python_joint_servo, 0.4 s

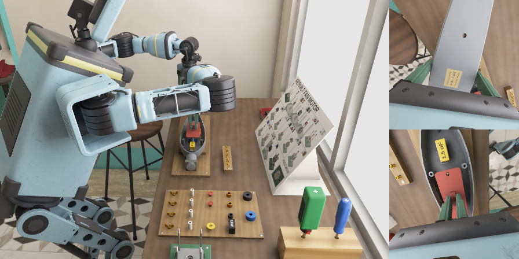R joints 125 25 -103 102 -87 79 22, 480 -82 69, -2 -1 -100, -81 59 1, 11. L joints 120 22 -87 75 -91 93 -114, 596 122 126, 0 0 -100, 22 -98 0, 100. Torso joints 376. Base. Camera -166 -1051 716, 49 72 -49, 83 -56 0
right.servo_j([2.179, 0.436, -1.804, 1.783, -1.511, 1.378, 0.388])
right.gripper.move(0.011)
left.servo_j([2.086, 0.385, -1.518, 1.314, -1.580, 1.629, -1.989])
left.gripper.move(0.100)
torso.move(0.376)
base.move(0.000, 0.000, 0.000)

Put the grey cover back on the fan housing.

right.servo_j([2.170, 0.434, -1.809, 1.782, -1.521, 1.371, 0.391])
right.gripper.move(0.007)
left.servo_j([2.087, 0.384, -1.518, 1.313, -1.579, 1.630, -1.989])
left.gripper.move(0.090)
